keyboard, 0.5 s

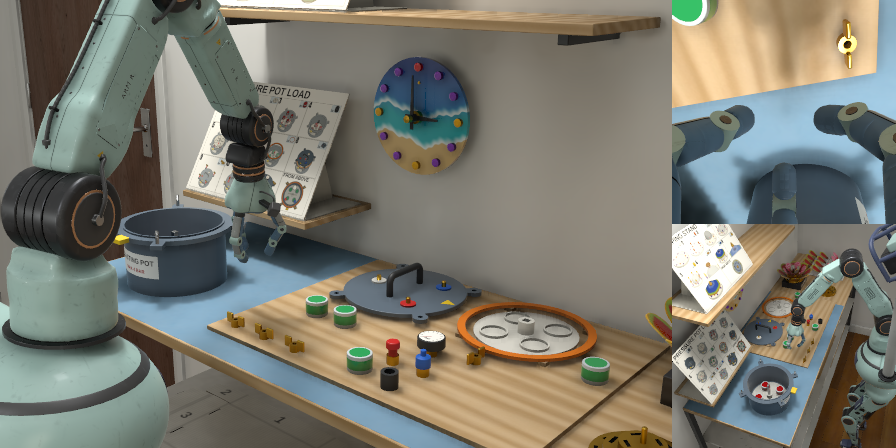R -164 514 1516, -1 99 13, -100 0 -8, 46, tips 0 -31 147, 27 16 146, -26 16 146. Base. Camera 658, 0 29 96, 100 0 0

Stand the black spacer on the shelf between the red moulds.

> d75 f17 s93 k2 e8 j1 x1
